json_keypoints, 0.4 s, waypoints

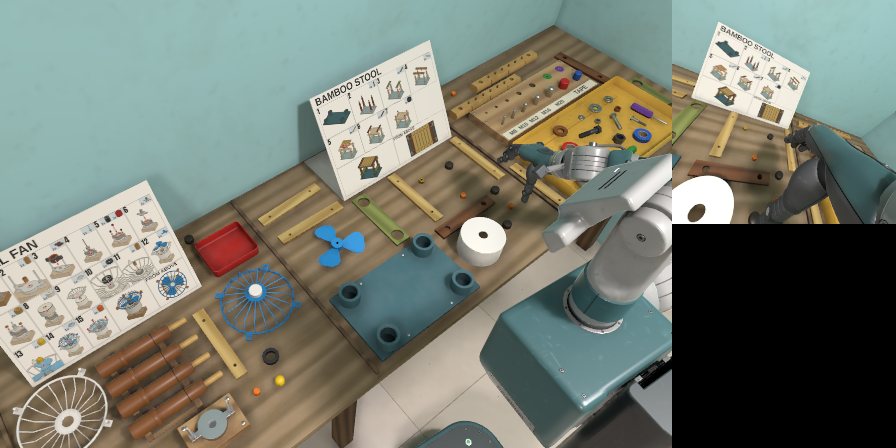R 467 -342 188, 21 13 -97, 96 -19 18, 96, tips 15 -12 123, 21 106 124, 4 106 125, -13 107 122, -28 104 102. Base. Camera -84 492 1181, 52 -31 -80, -51 -86 0
{"arm": {"points": [441.9, -357.8, 304.1, 410.9, -330.5, 177.4, 522.8, -352.9, 198.3], "thumb": [14.9, -12.1, 123.1], "index": [21.1, 105.7, 124.2], "middle": [4.0, 106.3, 125.3], "ring": [-12.5, 106.7, 121.6], "little": [-28.1, 104.4, 102.2]}, "base": [0.0, 0.0, 0.000]}

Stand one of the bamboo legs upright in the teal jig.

{"arm": {"points": [481.4, -215.5, 336.9, 423.1, -186.5, 220.6, 539.1, -186.2, 220.4]}, "base": [0.0, 1.3, 0.000]}
